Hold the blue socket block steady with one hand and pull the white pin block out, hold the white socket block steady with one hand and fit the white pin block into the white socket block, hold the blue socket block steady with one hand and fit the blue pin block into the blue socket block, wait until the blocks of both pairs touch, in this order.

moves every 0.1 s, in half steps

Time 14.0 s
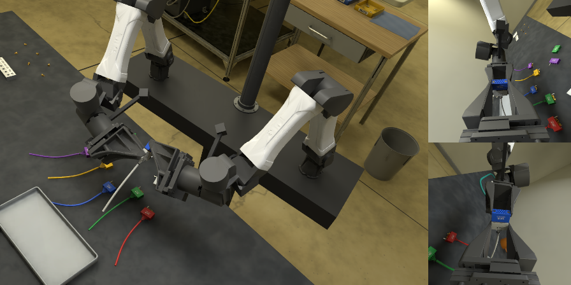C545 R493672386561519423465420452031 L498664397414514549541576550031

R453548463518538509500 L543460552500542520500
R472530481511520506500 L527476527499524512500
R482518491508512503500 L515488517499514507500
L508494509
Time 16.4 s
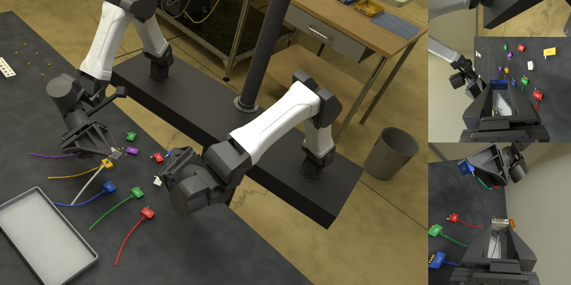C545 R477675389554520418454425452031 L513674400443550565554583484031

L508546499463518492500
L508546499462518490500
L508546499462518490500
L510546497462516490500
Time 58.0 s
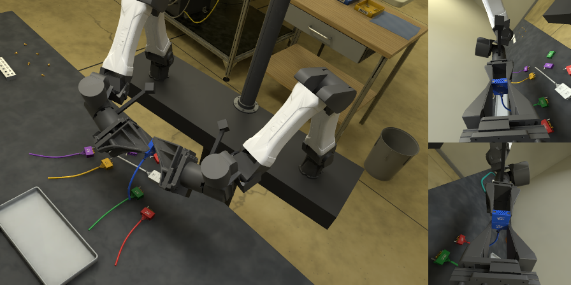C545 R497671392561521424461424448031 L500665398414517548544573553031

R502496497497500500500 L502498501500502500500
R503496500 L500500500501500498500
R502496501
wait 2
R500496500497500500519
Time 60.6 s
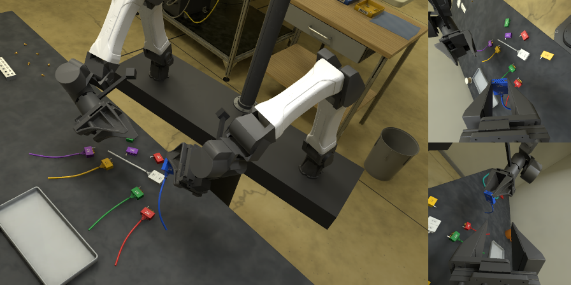C545 R484670403562520424460424448050 L511674396439573531579559516031

L513524505471506469500
L513522505471504469500
L513522505471504469500
L515522504471506469500
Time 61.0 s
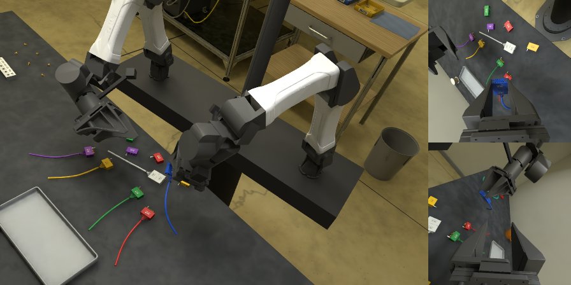C545 R484670403562520424460424448050 L513679397456588517590544504031

L513522503471506469500
L513520503471506469500
L513520503471506469500
L513530503471504469500
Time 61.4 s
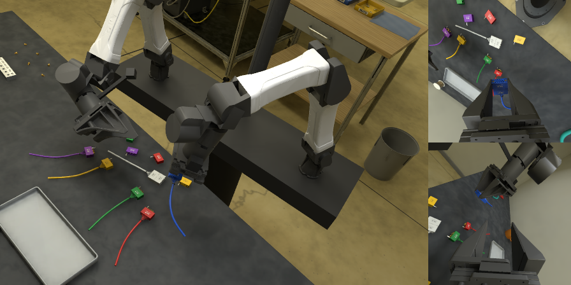C545 R484670403562520424460424448050 L516683398476597501597524494031

L513546503472504471500
L512566501475504473500
L506586502480504480500
L502598501485502486500
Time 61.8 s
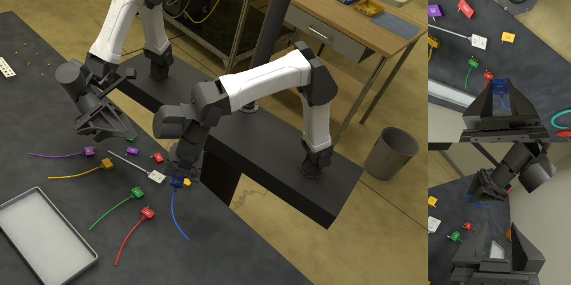C545 R484670403562520424460424448050 L518694398492599485599506488031

L500596500490500490500
L500586500493500492500
L501576498495500493500
L501562498495502496500
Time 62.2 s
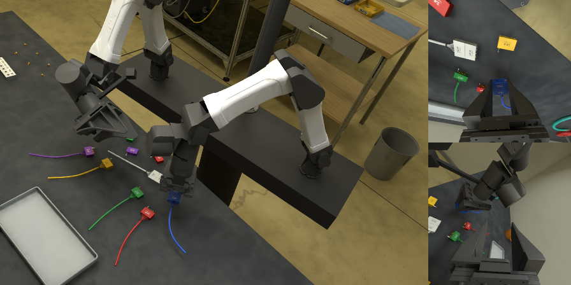C545 R484670403562520424460424448050 L518711398498598480599500488031

L500550497495502496500
L500536497
L500526497
L501516498498500499500
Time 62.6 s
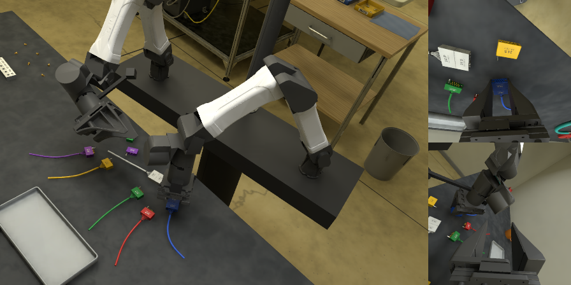C545 R484670403562520424460424448050 L518718398499598478599498487031

hold
hold
L501508498498500499511
hold
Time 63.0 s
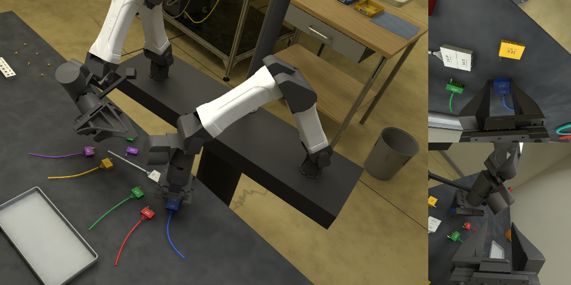C545 R484670403562520424460424448050 L517718398498597478599499487042

hold
L507508501
L507496501
L508478499500500497500
L512450501
L518418504
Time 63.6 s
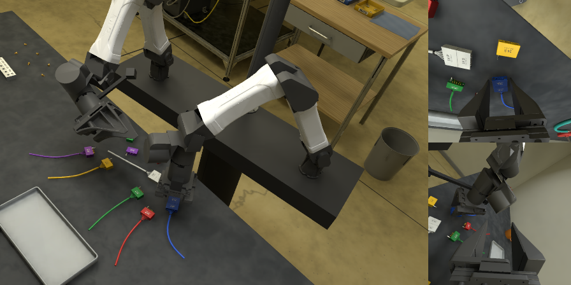C545 R484670403562520424460424448050 L518714398499598478599498487042

L529406505500500500500
L537408511
L540420514
L537434511
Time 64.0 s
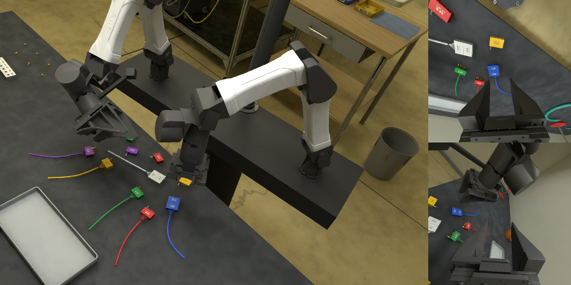C545 R484670403562520424460424448050 L524698400499598478599498487042

L530452511
L521470509
L513482505
hold
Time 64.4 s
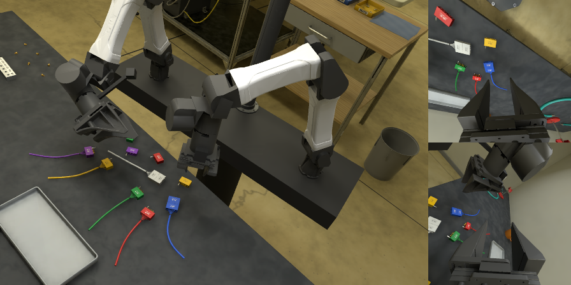C545 R484670403562520424460424448050 L528691401499598478599498487042

hold
hold
hold
hold
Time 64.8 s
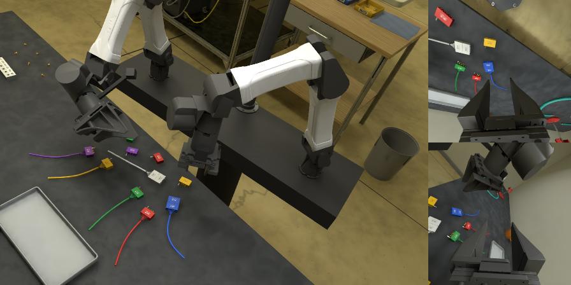C545 R484670403562520424460424448050 L529691401499598478599498487042

hold
hold
hold
hold
